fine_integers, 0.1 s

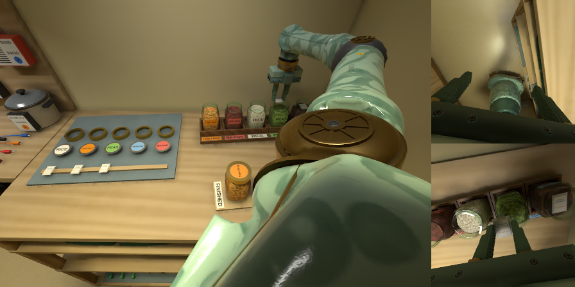R 213 -779 176, -1 1 -100, -82 -57 0, 29. L 570 149 186, -3 0 -100, 0 -100 0, 110. Base. Head -59 45. Camera 87 -71 580, 36 -61 -70, -86 -51 0
21262,-77942,17576,-27830,14511,214,2949,56960,14897,18616,-31387,4,498,11000,0,0,0,-10350,7794

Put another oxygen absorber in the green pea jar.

20052,-79819,17571,-27924,14481,241,2739,56999,14922,18582,-31382,3,510,11000,4,3,-1,-10344,7795
